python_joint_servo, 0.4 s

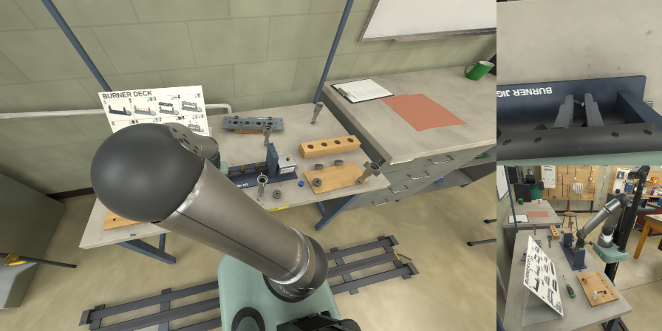R joints -76 33 -57 126 43 42 -11, 391 191 20, 0 0 -100, -2 100 0, 17. Torso joints 432. Base. Camera 5 135 635, 59 -12 -80, -20 -98 0
arm.servo_j([-1.324, 0.576, -0.990, 2.201, 0.743, 0.740, -0.194])
arm.gripper.move(0.017)
torso.move(0.432)
base.move(0.000, 0.000, 0.000)

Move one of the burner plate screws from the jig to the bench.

arm.servo_j([-1.448, 0.497, -1.139, 2.166, 0.618, 0.849, -0.094])
arm.gripper.move(0.000)
